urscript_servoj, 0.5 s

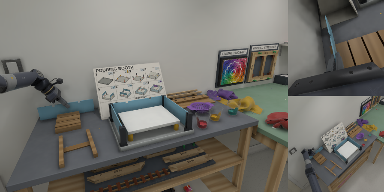R joints -24 77 20 -33 69 77, 778 199 69, 44 -35 -82, -69 -72 -6, 4. Torso joints 499. Base. Camera 121 -595 443, 85 39 -34, 41 -91 -4
servoj([-0.4207, 1.3409, 0.3542, -0.5701, 1.2032, 1.3482])
rq_move(247)
set_torso([0.499])
set_base([0.000, 0.000, 0.0000])

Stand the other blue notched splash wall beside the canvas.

servoj([-0.4013, 1.1227, 0.5301, -0.5572, 1.2406, 1.3074])
rq_move(255)
set_base([0.000, 0.000, -0.0006])
